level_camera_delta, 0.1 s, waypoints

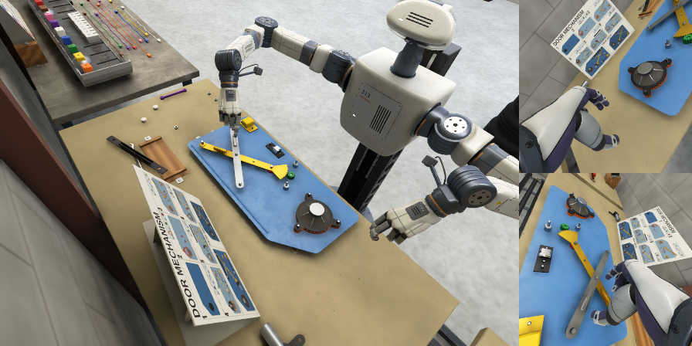R -50 700 793, -2 100 -2, 14 -2 -99, 47, tips 15 4 124, 15 90 126, 7 43 74, -10 40 66, -22 39 59. L 381 665 363, 0 100 0, 97 0 23, 60, tips 15 -9 125, 24 -85 125, 6 -84 125, -10 -40 66, -22 -39 59. Base. Camera 826, 5 77 63, 100 -6 0

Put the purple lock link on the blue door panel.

R500495500500500499501t500499500i500501500m500500500r500500500l500500500 L499500500500500500499t500500500i500500500r500500500l500500500 B500500500
